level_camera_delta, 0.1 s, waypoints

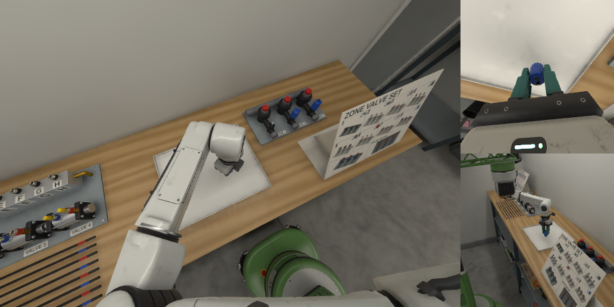R -3 553 166, 0 100 0, 58 0 81, 29. Base. Head -28 68. Camera 629, 0 93 37, 100 0 0

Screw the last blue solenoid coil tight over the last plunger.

R502386502500474500472 B500500500 E500499
